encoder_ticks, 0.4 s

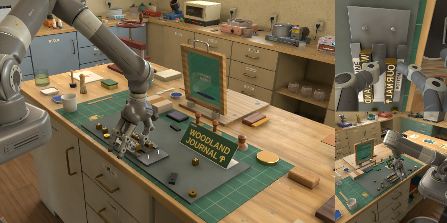R joints -36 62 -60 120 56 62 105, 485 -109 57, -5 1 -100, -98 21 5, 15, tips 0 -20 175, 30 95 176, 0 18 177, -30 95 176. Torso joints 877. Base. Camera -332 -832 693, 74 53 -42, 59 -81 2
1643,2749,1365,3416,2687,2757,3242,15,0,-20,175,30,95,176,0,18,177,-30,95,176,877,0,0,2048

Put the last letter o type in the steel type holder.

1640,2752,1368,3416,2692,2754,3244,0,0,-7,170,30,95,176,0,-2,169,-30,94,176,877,0,0,2048
